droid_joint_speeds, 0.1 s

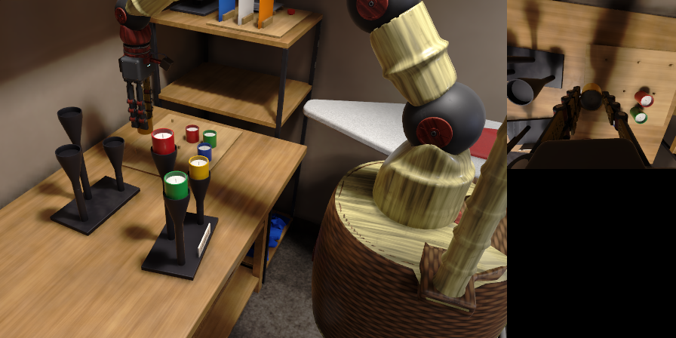R joints 13 40 20 65 0 54 -19, 740 -163 172, 1 0 -100, 10 -99 0, 42. Torso joints 258. Base. Camera 141 703 728, 25 -78 -57, -94 -34 5

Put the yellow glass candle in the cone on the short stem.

[-0.30, -0.22, -0.08, 0.06, -0.02, 0.23, -0.17, 0.75, 0.000, 0.000, 0.000, 0.00]
